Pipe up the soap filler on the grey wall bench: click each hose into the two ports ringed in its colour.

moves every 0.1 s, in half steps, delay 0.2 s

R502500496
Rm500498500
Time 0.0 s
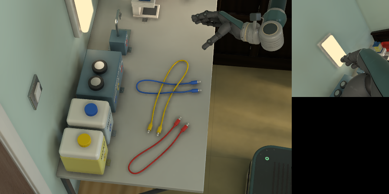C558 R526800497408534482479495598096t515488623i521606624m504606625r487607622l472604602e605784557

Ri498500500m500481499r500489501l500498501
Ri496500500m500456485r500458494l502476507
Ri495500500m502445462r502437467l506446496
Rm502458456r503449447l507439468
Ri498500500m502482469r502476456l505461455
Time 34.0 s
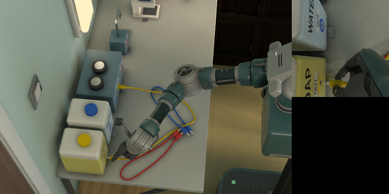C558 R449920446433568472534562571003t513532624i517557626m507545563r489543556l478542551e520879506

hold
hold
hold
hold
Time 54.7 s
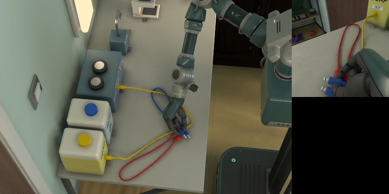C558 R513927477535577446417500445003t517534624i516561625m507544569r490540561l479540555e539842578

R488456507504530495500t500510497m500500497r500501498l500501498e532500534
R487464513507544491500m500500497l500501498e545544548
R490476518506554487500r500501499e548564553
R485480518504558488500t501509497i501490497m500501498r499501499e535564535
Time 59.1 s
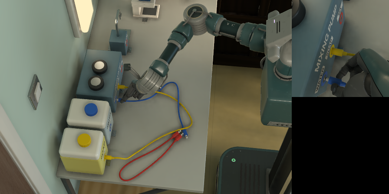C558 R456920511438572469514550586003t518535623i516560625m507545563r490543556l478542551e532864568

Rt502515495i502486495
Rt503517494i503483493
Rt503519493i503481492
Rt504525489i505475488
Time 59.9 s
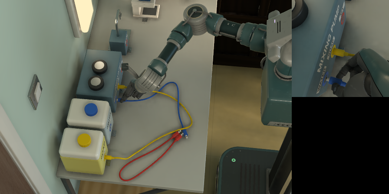C558 R455920511440573468515549586001t517536623i516559625m507545563r490543556l478542551e531864567

R487496498
hold
hold
R499498498t502516494i503483493
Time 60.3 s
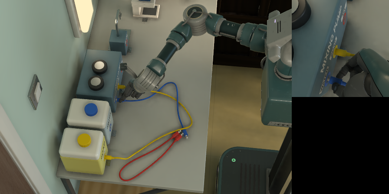C558 R454920511440573468515549586001t517537623i516560625m507545563r490543556l478542551e531864566

R505500497t500499500i500499500
R511502496502506511500i500501500
R517506497503512521500t500499500i500501500
R520508495504514530500t500499500i500502500
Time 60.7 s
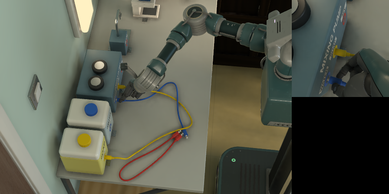C558 R454920511439573468515550586003t517535623i515561625m507545563r490543556l478542551e531864567

R523508496504514530500
R520506495504514530500
R519508496504514530500i500499499
R517508494506514529500t500500499e498518489
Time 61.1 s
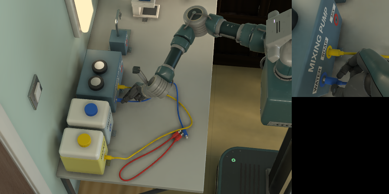C558 R457921511424560476513550585006t517533623i515563625m507545563r490543556l478542551e532867567

R516508495505514527500t499498500m500500502r500499502l500499502e493504488
R511504496502508520500t499497501i500501501m500499505r500498504l500499504
Rt498497501m500497506r500496506l500499504
Ri500501501m499499506r500498508l501498506
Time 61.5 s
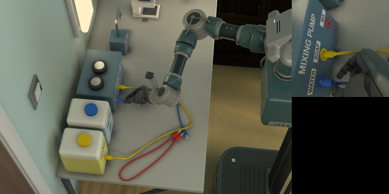C558 R459922511412545486511550586006t517533623i516562624m507545564r490542557l478542552e532870566

Rm499500504r500499507
Rm500501504r500501507
Rt499499501m500501503r500501505l500500502
R501500497t499504501i500494500m500500503r500501501l500500501
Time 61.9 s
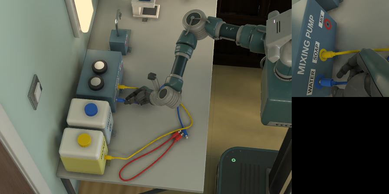C558 R460922511411543486511550586008t516530624i516564626m506543570r490539566l479539558e532870565

R500502496502502499500t500504500r500500498
Rt500506500i500494500
Rt501505499i501495499
R499500498t501514496i502487495m500500498r500500497l501500498
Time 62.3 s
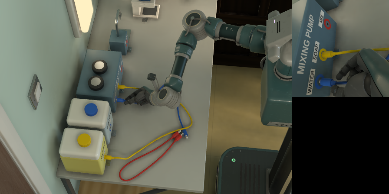C558 R460922510411544487512550586003t515533625i516559626m506543574r490540567l478539559e532870565

Rt500502499i500497499m500500501r500501500l501500500
R493498500t500508498i501492498m500500499r500501498l500500499
R484496500t501513495i502487495m500500497r500500497l500500498
R477492500t502515495i503485494r500500497
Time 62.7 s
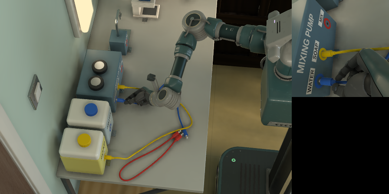C558 R460922510411544487512550586000t515536624i516556625m506543574r490540565l479539558e531870564

R474488499t502512496i502487495m500500497r500500497l501501498
R471484501t503510497i502488496m500500497r500500497l501501498
R468484501499500503500m500500497l501501498
R472486500i502488496m500500497r500500497l500500498
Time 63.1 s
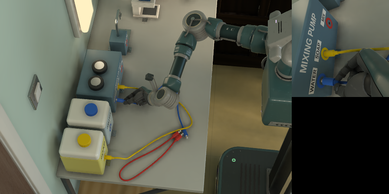C558 R458922510411545487512550586000t511538623i516556625m506543570r490541562l479540556e531870564

R474486499t504505499i501492498m500500497l500500498
Rr500501498
Rt505505499m500501498
Rt505506499r499501499
